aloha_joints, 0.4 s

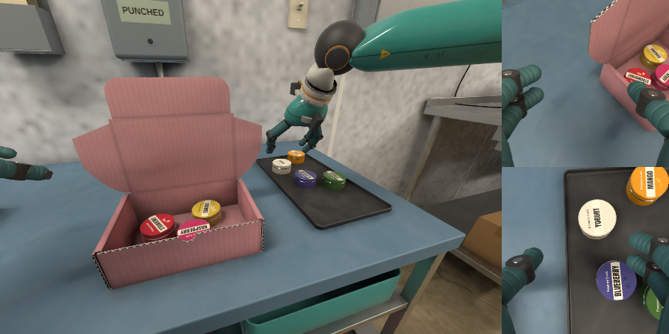R joints 70 62 -59 97 -126 65 -37, 615 -253 101, 53 2 -85, 4 -100 0, 79, tips 0 -49 146, 12 48 147, -12 47 147. L joints 30 68 -21 125 -120 43 -78, 499 197 158, 62 -53 -57, -65 -76 0, 79, tips 0 49 145, 12 -48 147, -12 -48 147. Torso joints 462. Base. Head -17 25. Camera 195 -27 262, 87 -26 -42, -29 -96 0
[0.516, 1.191, -0.361, 2.175, -2.086, 0.758, -1.366, 0.63, 0.000, 0.049, 0.145, 0.012, -0.048, 0.147, -0.012, -0.048, 0.147, 1.218, 1.088, -1.032, 1.698, -2.200, 1.126, -0.640, 0.63, 0.000, -0.049, 0.146, 0.012, 0.048, 0.147, -0.012, 0.047, 0.147, 0.462, 0.000, 0.000, 0.000, -0.295, 0.437]

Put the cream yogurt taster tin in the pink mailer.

[0.515, 1.191, -0.361, 2.177, -2.086, 0.757, -1.365, 0.63, 0.000, 0.049, 0.145, 0.012, -0.048, 0.147, -0.012, -0.048, 0.147, 1.243, 0.966, -1.049, 1.413, -2.205, 1.021, -0.757, 0.63, 0.000, -0.049, 0.146, 0.012, 0.048, 0.146, -0.012, 0.048, 0.147, 0.462, 0.000, 0.000, 0.000, -0.296, 0.437]
